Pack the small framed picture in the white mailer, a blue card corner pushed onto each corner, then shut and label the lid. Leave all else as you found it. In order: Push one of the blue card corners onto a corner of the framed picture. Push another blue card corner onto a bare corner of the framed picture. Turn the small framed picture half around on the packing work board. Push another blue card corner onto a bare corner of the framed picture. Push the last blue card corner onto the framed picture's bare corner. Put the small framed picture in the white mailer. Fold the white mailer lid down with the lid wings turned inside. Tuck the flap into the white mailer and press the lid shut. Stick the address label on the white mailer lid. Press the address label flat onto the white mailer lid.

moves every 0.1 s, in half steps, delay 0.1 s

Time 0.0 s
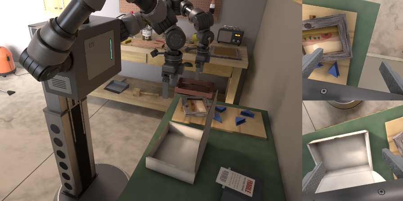C531 R521606447500600500539500592110e472500418 L571624532500600500539500592110e540537582

hold
B505500506
B518500520
B534501537
L510506503 B542502547
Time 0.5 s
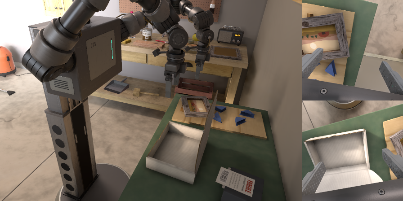C531 R526605449501600500535500594110e476500418 L572623536501600500535500593110e541537583

R514506502 B541502545
B530501531
L492496499 B513500513
R479492495 L484490495
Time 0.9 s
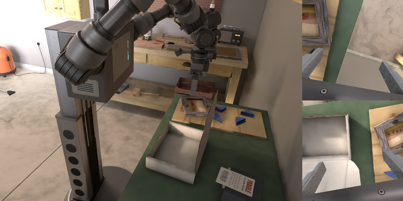C531 R549607457499600500524500597110e500501421 L585625549499600500525501597110e544537593

hold
hold
hold
hold
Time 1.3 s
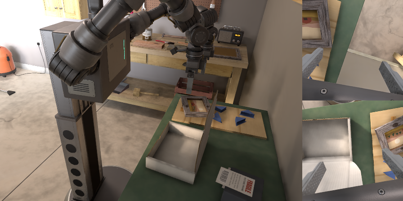C531 R543605457501600500524500597110e500500421 L580622548501600500525500597110e544537593

hold
hold
L489492498
R493496500
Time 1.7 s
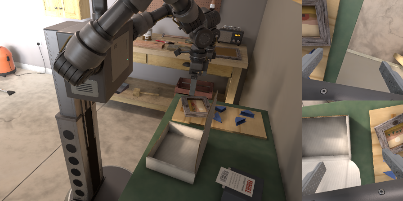C531 R546606457500600500524500597110e501500421 L583624548500600500525500597110e544537593

R500500500
B500500495
B501500481
B500500462
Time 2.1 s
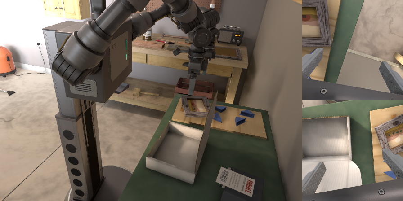C531 R545606456500600500525500597110e500500421 L583624547500600500526500597110e544537593

R497498492 L497496492 B500500447
L499496491 B500500438
L500498493 B500500436
L502502499 B500500440
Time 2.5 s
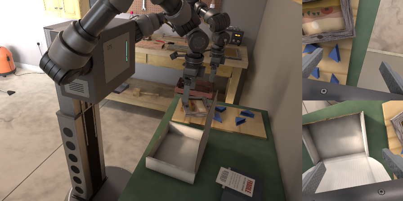C531 R539605438500600500540500592110e491500412 L590624522500600500541500591110e558537576

B500500450
B500500467
L499498506 B500500484
R501500504
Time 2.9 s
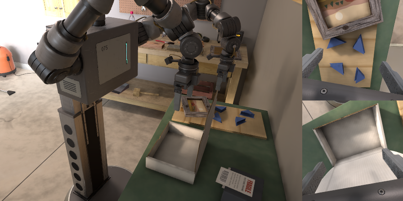C531 R531606425500600500552500585110e479500405 L594624501500600500552500585110e570537556

hold
L500502503
hold
hold
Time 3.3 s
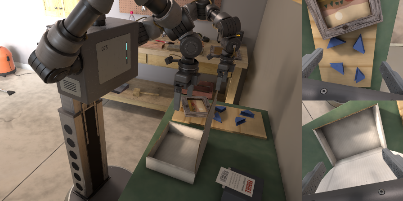C531 R532606426500600500552500585110e478500405 L594624502500600500552500585110e570537556

L499498498
hold
hold
hold
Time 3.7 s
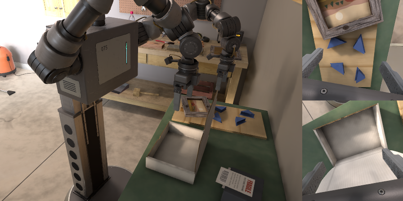C531 R532606425500600500552500585110e479500405 L594624502500600500552500585110e570537556

hold
L510506497503510500472
L525516497504524499500
L550530491509546499500
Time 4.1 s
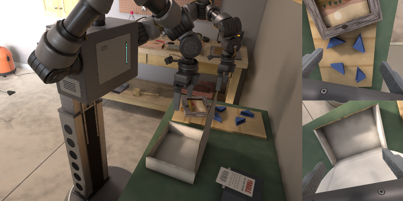C531 R531606425500600500552500585110e479500405 L595625502500600501556499583110e571537555

L572544487513568498500
L588556485517584500500
L595564485518592501500
L595566485520594503500e518560393
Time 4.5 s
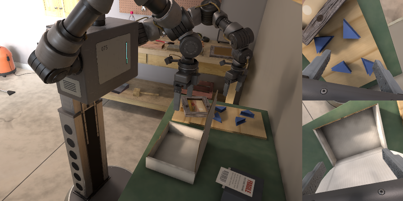C531 R532606425500600500552500585110e479500405 L611635499503599510590493543082e574541540

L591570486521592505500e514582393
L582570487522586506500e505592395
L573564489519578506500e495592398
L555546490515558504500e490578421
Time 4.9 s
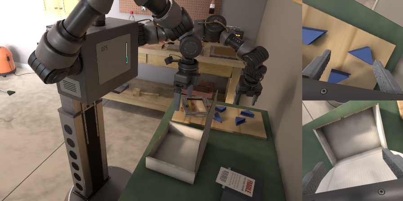C531 R532606425500600500552500585110e478500405 L629649497508597521598497479082e577556518

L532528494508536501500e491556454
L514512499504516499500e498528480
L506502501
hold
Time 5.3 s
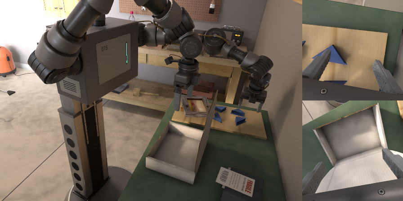C531 R532606425500600500552500585110e478500405 L636654496511596525591500457082e575569506

hold
L475500506492500503500
L448498510486498508500
L436498514483498507500
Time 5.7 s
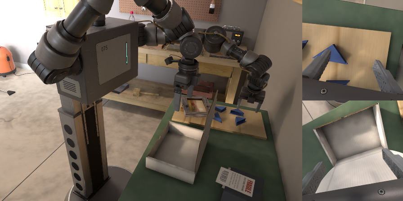C531 R532606425500600500552500585110e478500405 L632655496510597522591500458082e576567509

L438502513483498507500
L462502505
L486500498495500504500
L496500495498500501500
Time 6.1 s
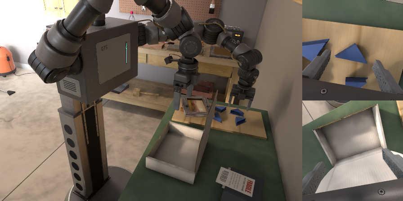C531 R532605426500600500552500585110e479500405 L622655498506599513591500459082e579562528

hold
hold
hold
hold
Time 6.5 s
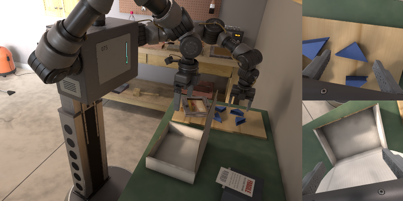C531 R532606425500600500552500585110e478500405 L622655498506599512591500459082e579562529

L502510499
L502522499
L502532499
L502534499
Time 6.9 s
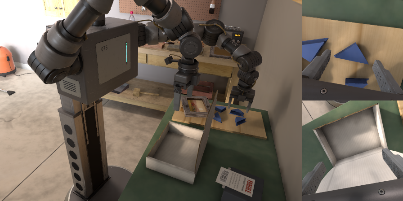C531 R532606425500600500552500585110e478500405 L622658498506599513591500459082e579563529

L500528500
L500516500
hold
hold
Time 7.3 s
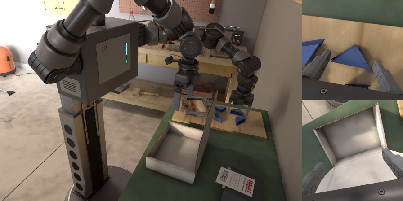C531 R532606425500600500552500585110e478500405 L623663498506599513591500459082e579567527

L500498500500500500481
hold
hold
hold
hold
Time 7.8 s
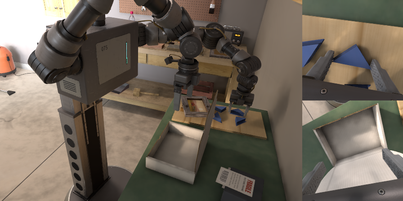C531 R532606425500600500552500585110e478500405 L623663498506599513591500459069e579567527

hold
hold
hold
L498494501
L498484501
